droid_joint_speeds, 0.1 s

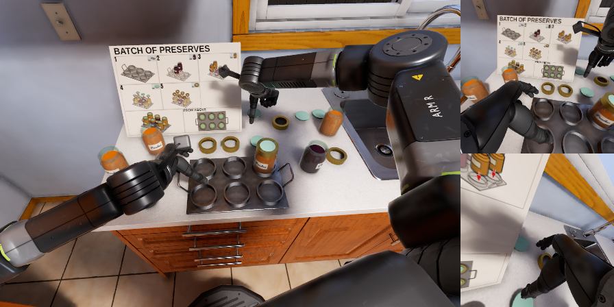R joints 97 38 -118 77 62 -71 100, 599 -330 80, -1 0 -100, 65 -76 0, 95, tips 15 -8 124, 23 102 125, 7 102 125, -10 40 66, -21 39 59. L joints 55 26 -74 122 20 -77 110, 418 -57 112, 10 -60 -80, -99 -17 0, 90, tips 15 6 124, 24 -99 126, 6 -99 126, -10 -40 66, -21 -39 59. Torso joints 388. Base. Head -20 50. Camera 66 -28 566, 60 -22 -76, -34 -94 0

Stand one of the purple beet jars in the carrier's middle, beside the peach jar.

[-0.34, -0.27, 0.14, -1.01, 0.18, 0.68, -1.09, 0.01, 0.000, 0.000, 0.000, 0.000, 0.000, 0.000, 0.000, 0.000, 0.000, 0.000, 0.000, 0.000, 0.000, 0.000, 0.000, 0.33, 0.19, 0.05, 0.11, 0.51, -0.57, -0.42, 0.06, 0.000, 0.000, 0.000, 0.000, 0.000, 0.000, 0.000, 0.000, 0.000, 0.000, 0.000, 0.000, 0.000, 0.000, 0.000, 0.000, 0.000, 0.000, 0.00, 0.00, 0.00]
